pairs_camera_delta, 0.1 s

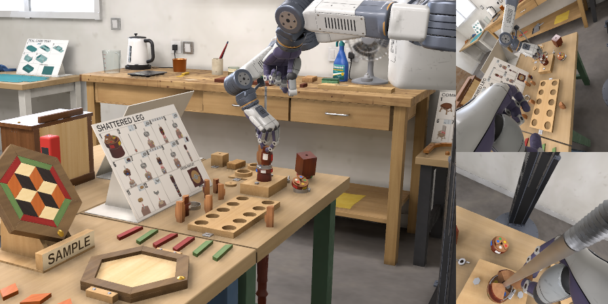R 122 -18 2018, -1 89 46, 80 29 -53, 8, tips 16 34 124, 24 59 125, 7 57 126, -11 43 56, -22 42 51. L 140 -131 1498, -1 97 23, 18 23 -96, 23, tips 16 -21 107, 17 -73 108, 6 -44 74, -10 -40 66, -21 -39 59. Base. Camera 587, 0 -97 -23

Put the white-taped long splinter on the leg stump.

R: position x=+0 y=+1 z=+4 rotation rx=+0.1 ry=+0.0 rz=+0.0 grip=-8 thumb thumb_x=+0 thumb_y=+8 thumb_z=-2 index index_x=-1 index_y=-5 index_z=-2 middle middle_x=+0 middle_y=-3 middle_z=-1 ring ring_x=+0 ring_y=+0 ring_z=+0 little little_x=+0 little_y=+0 little_z=+0 | L: position x=+0 y=+0 z=+0 grip=-1 thumb thumb_x=+0 thumb_y=+0 thumb_z=-1 index index_x=+0 index_y=+0 index_z=+0 middle middle_x=+1 middle_y=+0 middle_z=+0 ring ring_x=+0 ring_y=+0 ring_z=+0 little little_x=+0 little_y=+0 little_z=+0 | base forward=+0 left=+0 turn_left=+0.0
